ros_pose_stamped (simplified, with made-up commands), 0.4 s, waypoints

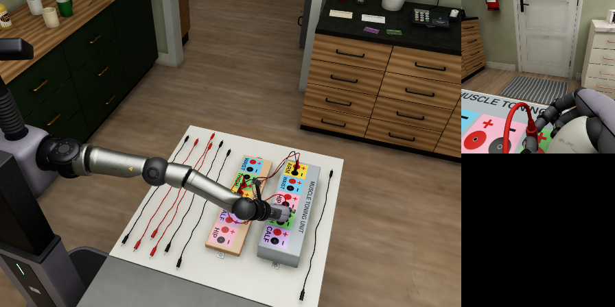R 274 -825 106, 74 -3 -67, -5 -100 0, 3, tips 15 27 92, 16 47 93, 5 38 52, -8 37 46. Base. Camera -590 -944 1185, 67 25 -69, 35 -94 1
pose: {position: {x: 0.2738, y: -0.8246, z: 0.1063}, orientation: {x: 0.913, y: -0.023, z: 0.407, w: 0.007}}
gripper: {position: 0.0026}
thumb: {thumb_x: 0.0147, thumb_y: 0.0274, thumb_z: 0.0921}
index: {index_x: 0.0156, index_y: 0.0468, index_z: 0.0927}
middle: {middle_x: 0.0054, middle_y: 0.0384, middle_z: 0.0522}
ring: {ring_x: -0.0085, ring_y: 0.0366, ring_z: 0.0462}
base: {forward: 0.0000, left: 0.0000, turn_left: 0.000}

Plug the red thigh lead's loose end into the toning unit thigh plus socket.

pose: {position: {x: 0.2741, y: -0.8250, z: 0.1027}, orientation: {x: 0.913, y: -0.023, z: 0.408, w: 0.007}}
gripper: {position: 0.0000}
thumb: {thumb_x: 0.0159, thumb_y: 0.0414, thumb_z: 0.0842}
index: {index_x: 0.0185, index_y: 0.0334, index_z: 0.0840}
middle: {middle_x: 0.0054, middle_y: 0.0384, middle_z: 0.0523}
ring: {ring_x: -0.0084, ring_y: 0.0359, ring_z: 0.0467}
